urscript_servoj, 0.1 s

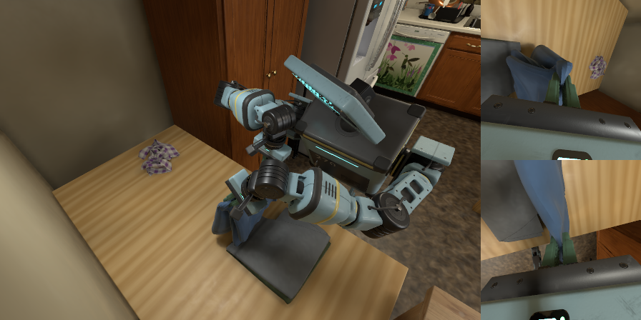R joints 153 30 -87 105 119 -107 75, 426 -134 1067, 0 -13 -99, 4 -99 13, 8. L joints 132 -2 -66 54 -84 80 -122, 611 -125 1073, 13 -58 -80, -5 -81 58, 7. Torso joints 319. Base. Camera 890 196 1644, -52 -51 -69, -69 73 -2
servoj([2.6784, 0.5323, -1.5260, 1.8370, 2.0737, -1.8694, 1.3144]) # right
rq_move(237) # right
servoj([2.3032, -0.0301, -1.1545, 0.9480, -1.4648, 1.3919, -2.1323]) # left
rq_move(238) # left
set_torso([0.319])
set_base([0.000, 0.000, 0.0000])

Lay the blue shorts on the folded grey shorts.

servoj([2.6730, 0.5024, -1.5322, 1.8327, 2.0724, -1.8612, 1.3333]) # right
rq_move(238) # right
servoj([2.2819, 0.0091, -1.1542, 1.0045, -1.4664, 1.3842, -2.1194]) # left
rq_move(242) # left
set_base([0.000, 0.000, -0.0001])
